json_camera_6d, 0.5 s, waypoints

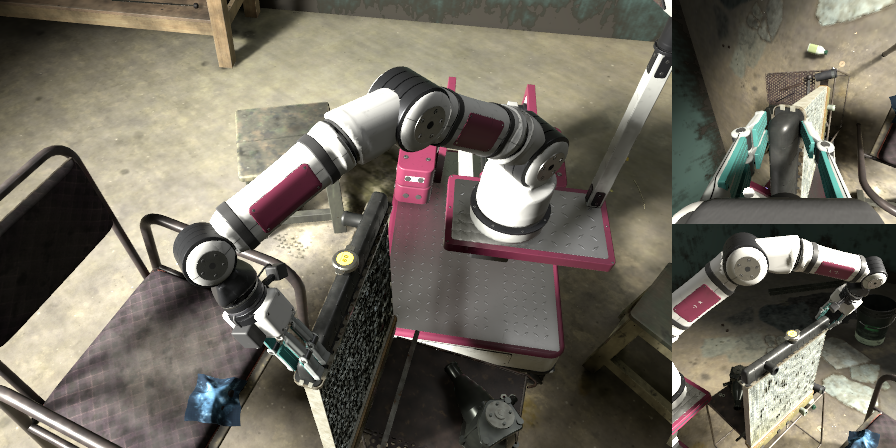R -51 208 885, 49 69 54, -80 11 59, 44. Camera 1696, -1 -64 -77
{"arm": {"position": [-0.051, 0.208, 0.885], "rotation": [-0.344, 0.718, -0.605, -0.801, 0.112, 0.588], "gripper": 0.044}}

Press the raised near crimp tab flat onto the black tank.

{"arm": {"position": [-0.049, 0.213, 0.892], "rotation": [-0.344, 0.719, -0.604, -0.795, 0.119, 0.595], "gripper": 0.043}}
